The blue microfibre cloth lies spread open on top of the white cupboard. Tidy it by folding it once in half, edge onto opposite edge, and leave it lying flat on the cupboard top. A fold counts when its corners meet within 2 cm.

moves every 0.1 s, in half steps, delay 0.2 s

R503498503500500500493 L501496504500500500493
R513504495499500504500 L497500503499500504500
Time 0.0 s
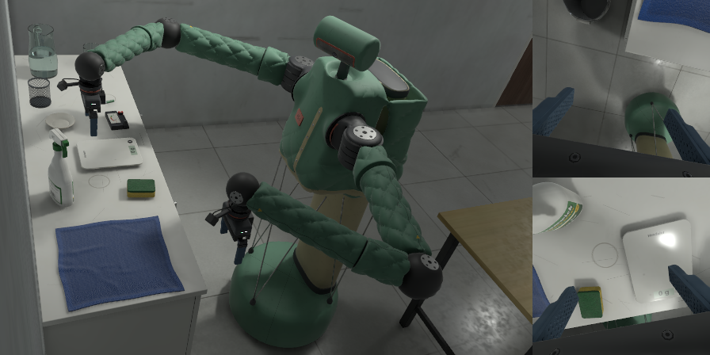C538 R403766618500600500462500593110e449724736 L526775508500600500462500593110e646736470

R532512480496500509482 L488506501496500509482
R551520464494500516500 L480514501494500516500
R567528454491500521487 L473520501491500521487
R577532446489500523500e496518484 L469522500489500523500
R580534443489500523487e496514474 L467524498490500525487
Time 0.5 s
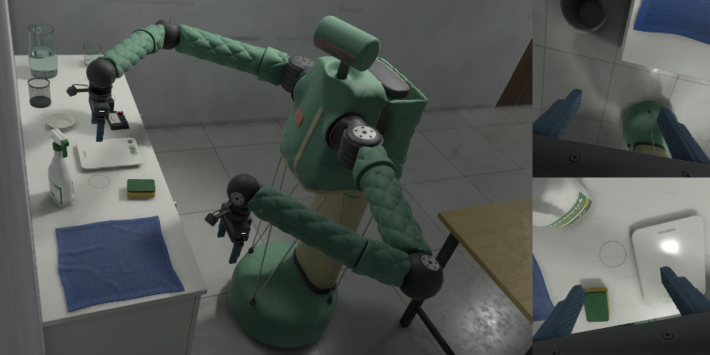C538 R410769612491600497462499593082e449725736 L523777508492600497462500593082e647737470

R582536442490500525500e495512464 L465524501490500527500
R582540442490500525488e495518462 L465526501488500526488
R584536442488500526500 L465522499488500526500
R584536442488498526487 L465526501490500527487
R583538444490498525500 L467526500490500527500
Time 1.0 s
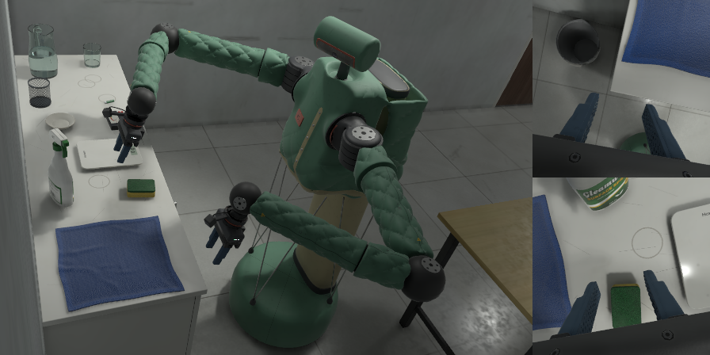C538 R434780595467593487463500593054e448729729 L513785507467594486462500593054e649739470

R584534442490500525491e496520427 L467526500490500525491
R584538442487500524500e498522418 L465524499488500526500e489514499
R584538440488500526500e501526413 L465526501488500528500e491510498
R582538442490500525500e503528404 L466524502490500527500e489512499
R579534447491500523500e507530405 L469524502490500525500e489514499
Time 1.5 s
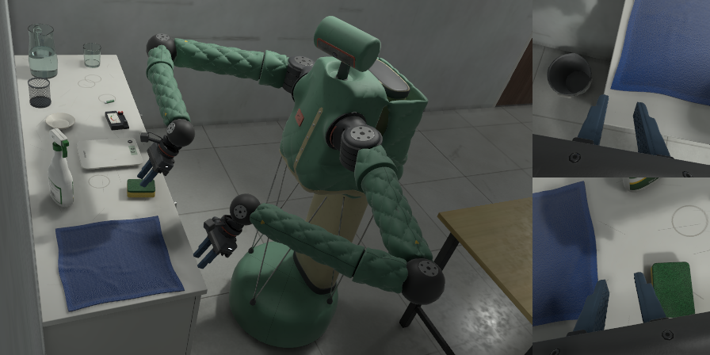C538 R456791579446581478462500593032e447734711 L503793506446582478462500593032e650742471

R569526454491500521500e509526413 L473518501491500521500e484520500
R555522465492500517500e511522427 L480514501492500517500e484520500
R534514479494500510500 L488508501497500511500e488516501
L495500503e492506500
Le492504500
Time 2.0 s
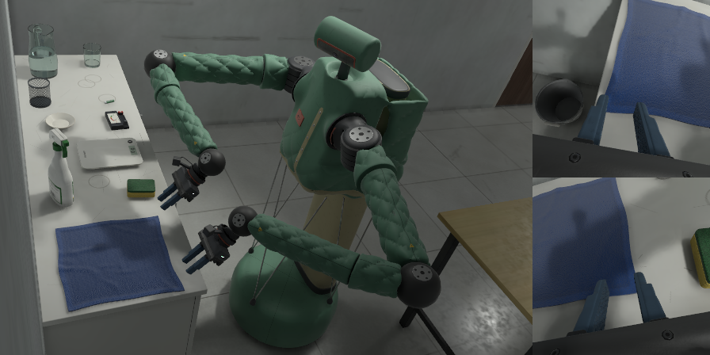C538 R471799567434570473463500593032e449738692 L497799506434570473462500593032e648745471

L501496504498500500500
hold
R502498501
hold
hold
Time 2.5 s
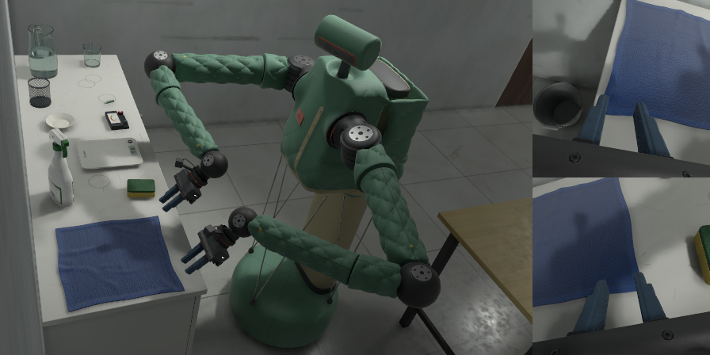C538 R472799567434570473462501593032e449738692 L497799506433569473462500593032e648745471

R501494506 L503492503
L501492506
R503496503
hold
hold
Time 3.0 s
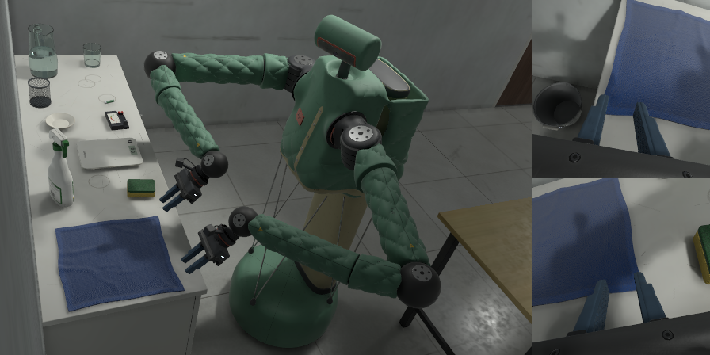C538 R472798568434570473462501593032e449738692 L497798506433569473462500593032e648745471

R494514500497500511500 L495514497496500509500
R485532498492500518500 L488534495492500518500
R480552495493500520500 L484552494493502520500
R480558495494500518500e506540482 L482558494494502516500
R487552497e506534484 L487552497496500509500e479522497
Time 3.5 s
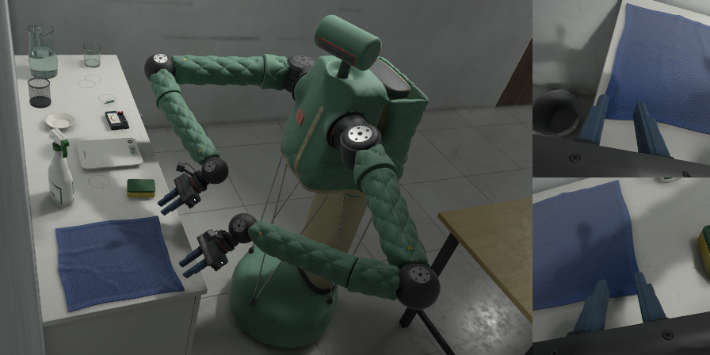C538 R470803567428563471463500593032e449740691 L495803505428563471462500593032e649747471

R493540498497500503500e504530491 L494542500
R496524501e505520488 L498522500499500502500
R500514502500500500492 L500514502498500500492
R502506501 L501506504
R501506498500500500490 L498506507501500498490
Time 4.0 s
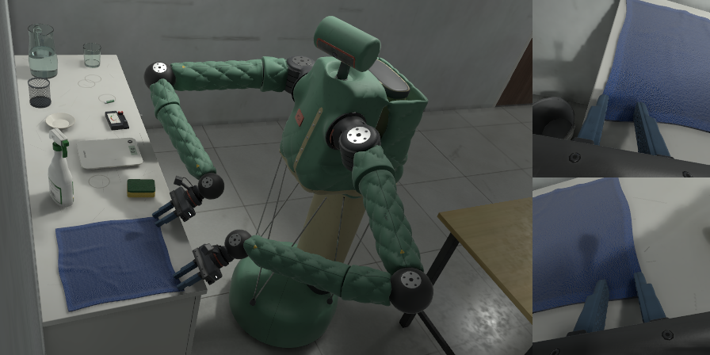C538 R467815565424557469463500593032e450747689 L492815504424557470463500593032e646751471

R503506495 L496506507501500498490
R502506493501500498492 L496506509500500498490
R504506493 L496506509500500498493
R502506493 L496506509501500498494
R502506493 L498506509
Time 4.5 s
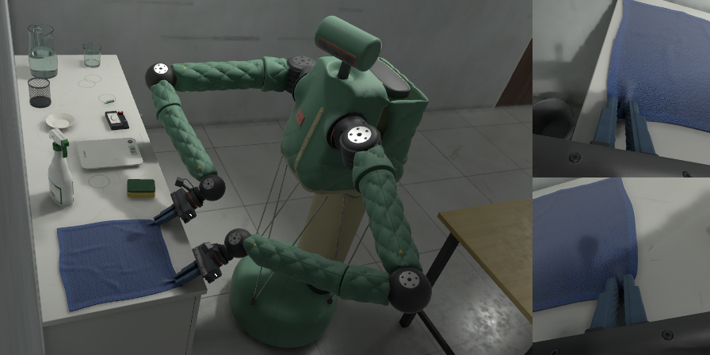C538 R468815564424557469463500593008e451748687 L491815506423556469463500593007e644752471

R503506495 L498506509
R503506497 L498506509
hold
L501506504501500498490
L501506504
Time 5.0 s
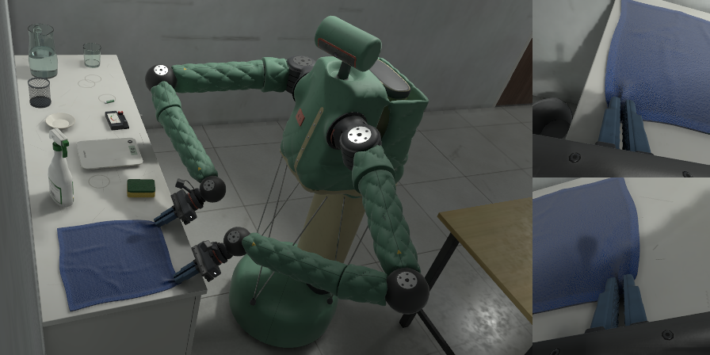C538 R468815562423557469463500593008e451749685 L491815507423556469463500593005e643753471

hold
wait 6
R493486498502500493500 L492488500503500495500
R482464494504500491500e497480505 L483466496506500490500
R469440491505500486495e495462512 L471440491507500486500
R465424490506500482500e494456516 L465424490506500484500
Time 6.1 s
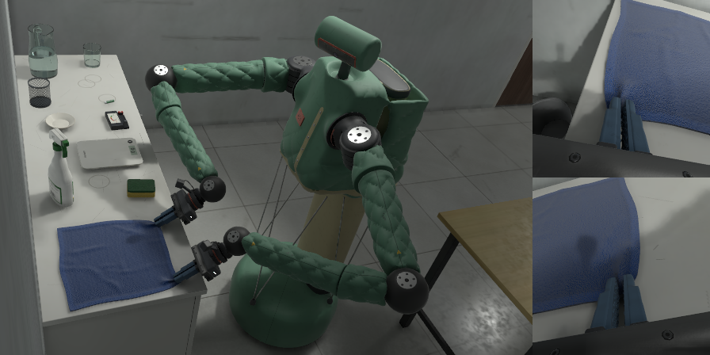C538 R467813562425559470463500593007e451747686 L490813506425558470463500593004e642752470

R455418487507500478500e495458514 L456416488507500480500
R444418481510500473500e496460509 L446418483510500475500
R430422476511500470500 L434424475511500470500
R423436472513500468500 L427436473513500468500
R414452470513500468500 L416448470514500466500
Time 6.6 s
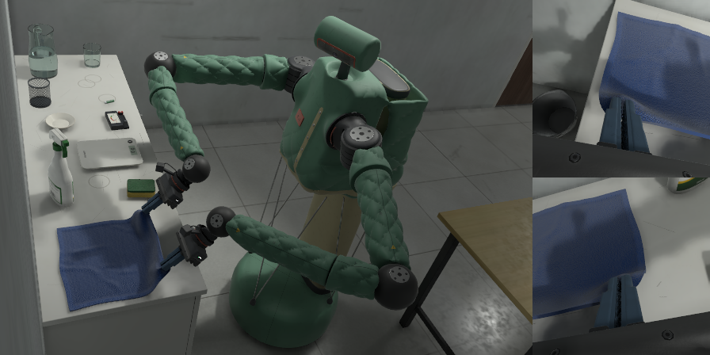C538 R456796558435572474463500593003e450736690 L479796503435571474463500593004e632747469

R412466469512500466500e505496464 L412464469514500466500e367482513
R410492469512500466500e512508450 L410488469512500466500e416488509
R409512467513498468500e513522437 L412512469512500466500e359496529
R414542470511498470500e519544429 L416542470511498468500
R419558473510500475500e524548424 L421556474510498473500
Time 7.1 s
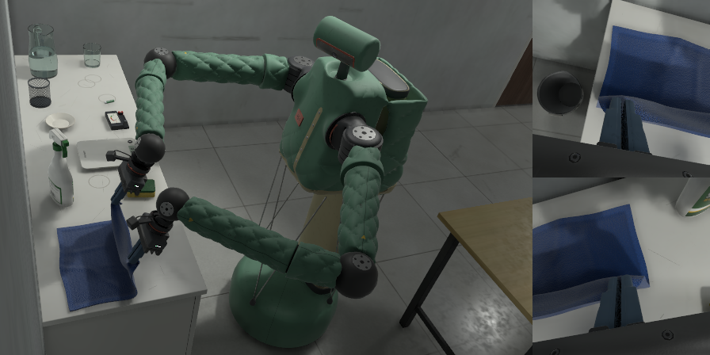C538 R431787548464592486463500593003e451733682 L455787493462591486463499593004e596742473

R426570475509500479500 L429568472507500478500
R434574477506500484500 L434576477505500480500
R444566481505500488500 L443564479503500487500
R453556487502500493500 L457552484502500493500
R467538490501500498500 L470538489501500496500e438518534
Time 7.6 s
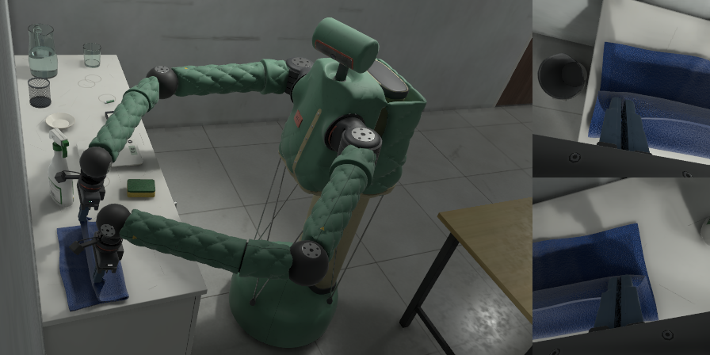C538 R412802541483598493463500593003e456742669 L437802486483598493463500593004e574747480

R478524495502500500500 L480524495e452514529
R489510499 L489510497
hold
hold
hold
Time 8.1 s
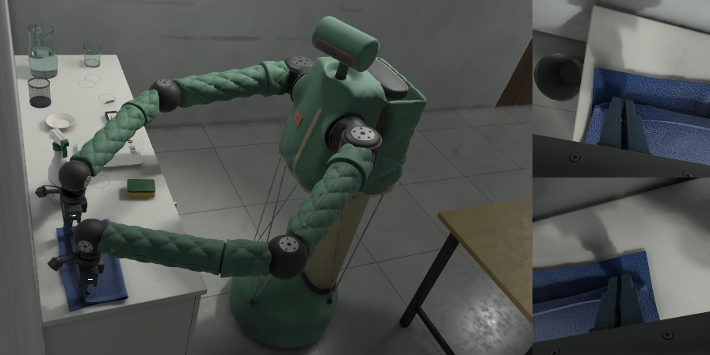C538 R403812538487599495463500593003e460748659 L428812483487599495463500593004e564750486

R501498506500502500510 L500496502500500500510
R500496506500500500518 L502496500500500500518
R499496511 L505494495
R499494511498500500507 L506494492500500500511
R499492513 L504492493
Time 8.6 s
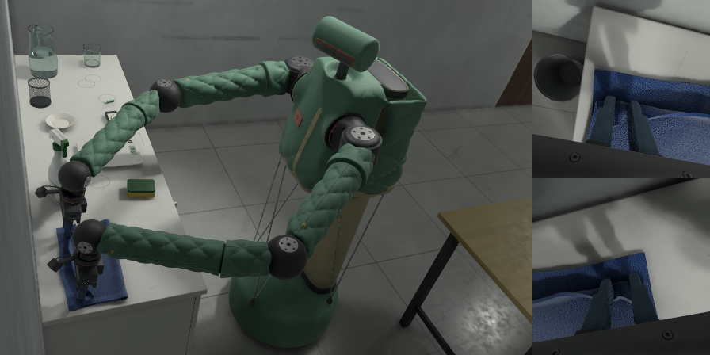C538 R403812539487599495463500593021e460748660 L429812482487599495463500593022e564750486

R499488511 L503486495498500500503
R496472507 L499472496
R497454503500500500508 L498454499500500500505
R501432504 L500432502
R512420507500500500508e506464482 L512418507499500502508
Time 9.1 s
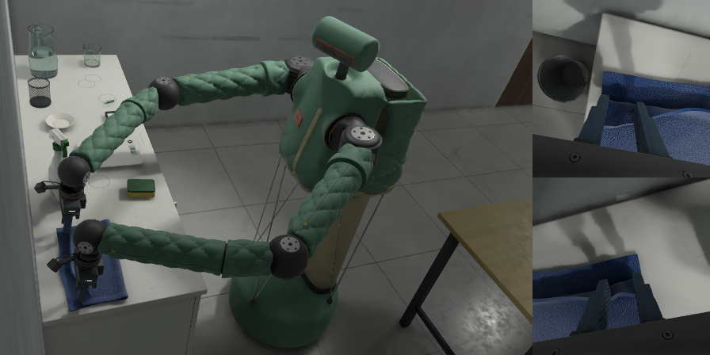C538 R402807540487599494463500593036e459746662 L429807480487599495463500593036e564748485

R535418516499500504500e495462512 L535418516497500505500
R556428525496500509506 L556428525496500509506e546480476
R574442531495500512500e483488546 L573442529497500511500e564482469
R580450531495500512506e485492545 L579450534497500511507
R585476536496500509500e486506543 L585474536496500509500
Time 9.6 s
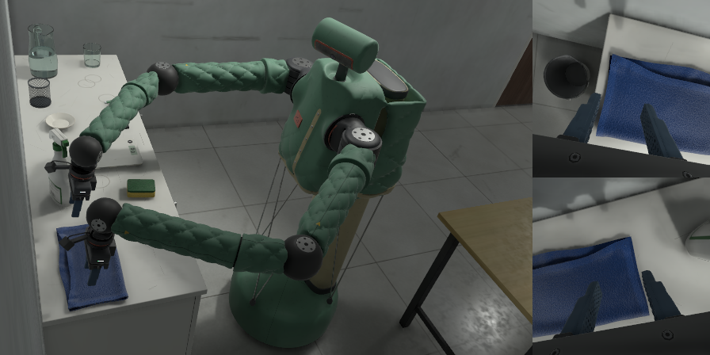C538 R410790544482598493463500593050e455736669 L437790483482598493463500593050e572743481

R583480535496500509504e489496540 L584480537497500511503
R574488531496500509500 L574488531496500509500
R560494524498500507500 L560494524498500507500
R533494514 L533494516
R512498507500500500500
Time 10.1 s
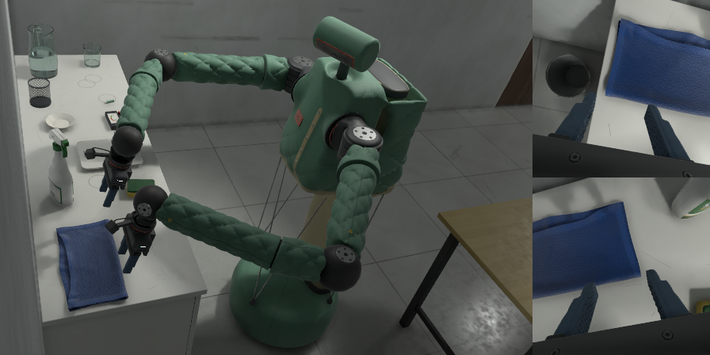C538 R430784552473596489463500593060e451732684 L457784491473596489463501593060e595740473

L499498504500500500500
hold
hold
hold
L503496503
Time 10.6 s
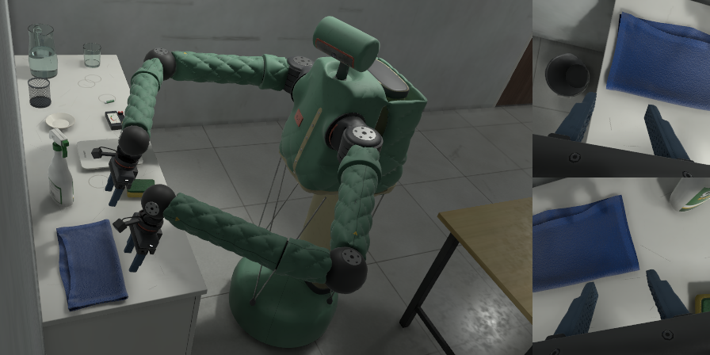C538 R433784553472595489463500593060e450732686 L459784492472595489463500593060e599741472

hold
hold
L500496502
hold
hold
hold
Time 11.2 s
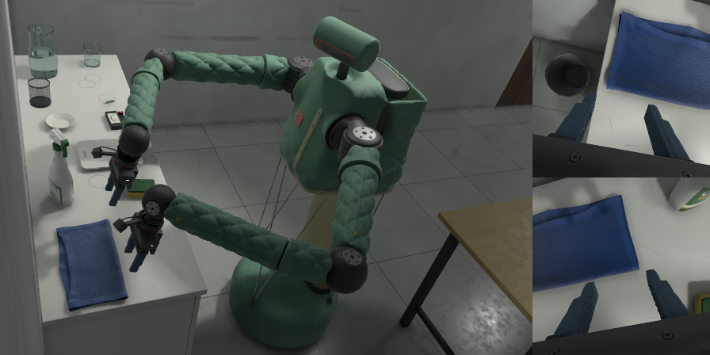C538 R433784553472595489463500593060e450732686 L460784492472595489463500593060e599741472

hold
hold
hold
hold
hold
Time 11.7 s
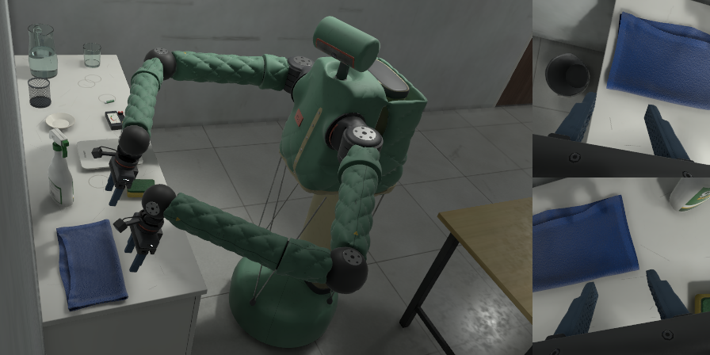C538 R433784553472595489463500593060e450732686 L460784492472595489463500593060e599741472

done
